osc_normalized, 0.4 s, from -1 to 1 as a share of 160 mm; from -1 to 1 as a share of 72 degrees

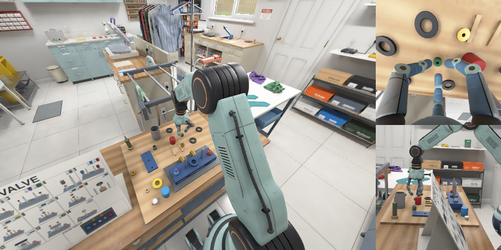R 517 -99 57, -1 0 -100, 35 94 0, 31, tips 0 -23 146, 20 11 147, -21 12 147. Base. Camera 44 165 634, 60 -39 -70, -55 -84 0

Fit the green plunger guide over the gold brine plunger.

[0.004, -0.004, -0.008, 0.000, 0.000, 0.000, 0.57, 0.000, 0.000, 0.000, 0.000, 0.000, 0.000, 0.000, 0.000, 0.000, 0.000, 0.000, 0.000]
